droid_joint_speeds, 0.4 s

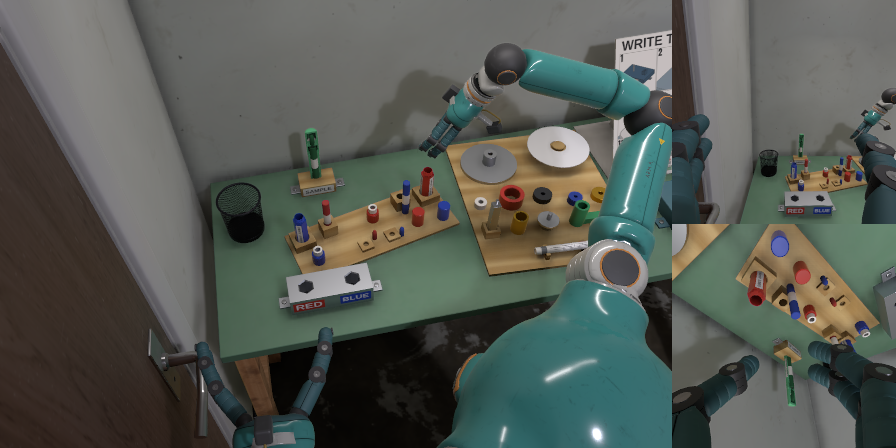R joints 132 103 -78 110 108 -80 -69, 502 -316 230, 45 20 -87, -33 94 4, 43, tips 0 -31 146, 12 29 147, -12 29 147. L joints -15 75 99 134 -55 41 -86, 317 297 428, 77 -63 11, -63 -78 -3, 126, tips 0 75 145, 12 -74 147, -12 -74 147. Torso joints 402. Base. Camera -5 465 1068, 47 -44 -77, -74 -67 -6

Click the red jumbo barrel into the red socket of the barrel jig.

[0.00, -0.02, 0.00, 0.00, -0.01, -0.01, 0.02, 0.65, 0.000, 0.000, 0.000, 0.000, 0.000, 0.000, 0.000, 0.000, 0.000, 0.01, -0.01, -0.02, -0.01, 0.01, 0.01, -0.03, 0.00, 0.000, 0.000, 0.000, 0.000, 0.000, 0.000, 0.000, 0.000, 0.000, 0.000, 0.004, 0.023, 0.096]
